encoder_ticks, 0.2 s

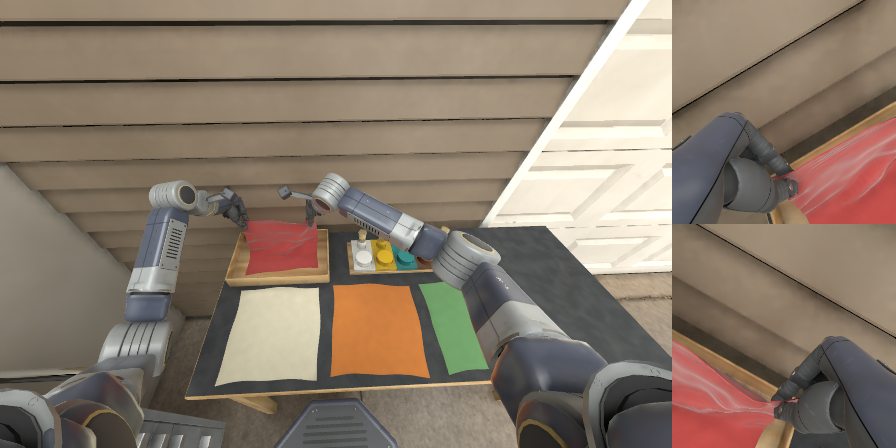R joints 6 68 -71 66 40 -65 59, 623 65 162, -2 25 -97, 100 6 0, 0, tips 9 42 125, 17 49 125, 6 45 63, -10 43 56, -22 42 51. L joints 37 49 -36 74 43 -78 3, 622 265 160, -3 -24 -97, -100 8 1, 0, tips 14 -40 125, 17 -51 125, 6 -45 63, -10 -43 56, -22 -42 51. Torso joints 609. Base. Camera 115 -2 671, 69 -3 -72, -4 -100 0
2120,2825,1244,2802,2505,1311,2719,0,9,42,125,17,49,125,6,45,63,-10,43,56,-22,42,51,2472,2607,1642,2891,2533,1164,2077,0,14,-40,125,17,-51,125,6,-45,63,-10,-43,56,-22,-42,51,609,0,0,2048

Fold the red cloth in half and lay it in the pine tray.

2103,2819,1247,2748,2505,1348,2697,0,16,56,120,19,37,120,6,45,63,-10,43,56,-21,41,51,2453,2613,1644,2841,2532,1203,2059,0,16,-54,120,19,-38,121,6,-45,62,-11,-42,56,-21,-42,51,609,0,0,2048
